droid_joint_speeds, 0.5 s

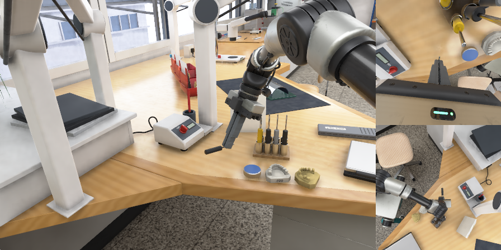R joints -8 61 -23 60 46 70 51, 670 76 69, 0 39 -92, -96 -24 -10, 3. Torso joints 260. Camera -86 342 510, 89 -16 -42, -21 -98 -7

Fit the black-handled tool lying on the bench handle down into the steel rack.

[0.51, -0.54, 0.32, 0.60, 0.20, -0.04, -1.65, 0.97, 0.000]
